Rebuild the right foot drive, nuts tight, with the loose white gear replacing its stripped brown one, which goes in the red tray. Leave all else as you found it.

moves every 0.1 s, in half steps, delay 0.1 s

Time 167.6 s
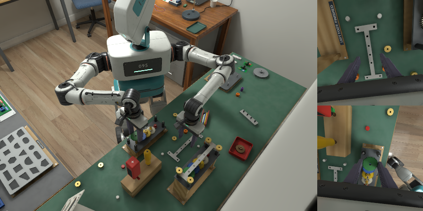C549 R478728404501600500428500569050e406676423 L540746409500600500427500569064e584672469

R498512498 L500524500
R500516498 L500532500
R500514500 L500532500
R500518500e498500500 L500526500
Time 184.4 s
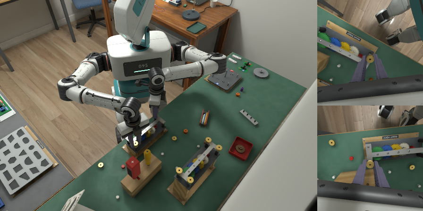C549 R478730394500600500590500544023e409670425 L501730438500600500522500598023e572666464

R500502500500614500500 L500502502500614500500
R500502500500614500500 L500502500500614500500
R500502500500614500500e503484506 L500502500500614500500
R500502500500614500500 L500502500500614500500e499518494
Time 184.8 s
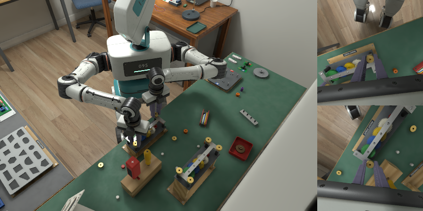C549 R478730394500600500592500461023e410668425 L501730438500600500588500548023e572671462

R500502500500614500500 L500502500500614500500
R500502500500614500500 L500502500500614500500
R500502500500614500500e505482505 L500502500500614500500
R500502500500606500500 L500502500500606500500
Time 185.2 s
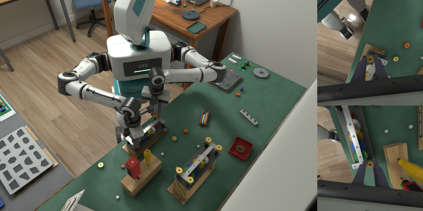C549 R478730394500600500531500405023e410665427 L501730438500600500594500465023e572676460

R500502500500566500500 L500502500498566500500
R500502500500524500500 L500502500500524500500
hold
hold
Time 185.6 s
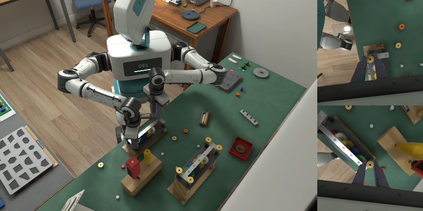C549 R478730394500600500491500400023e411662428 L501730438500600500572500431023e572679459

R500502500500496500512 L500502500500498500512
R500502500500494500500 L500502500500494500500
R500502500500492500500 L500502500500492500500
R500500500500488500500 L500502498500488500500
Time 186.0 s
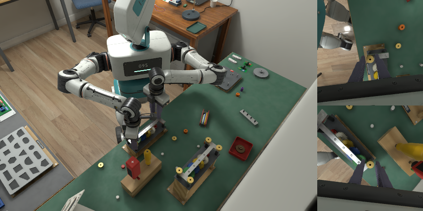C549 R478730394500600500493500400035e411662428 L501730438500600500574500433035e572679459

R500498500500472500500 L500500498500472500500
R500500498500452500500 L500498500500452500500
R500500498500422500500e500508498 L500498500500422500500e501480504
R500500500500396500500 L500500500500396500500
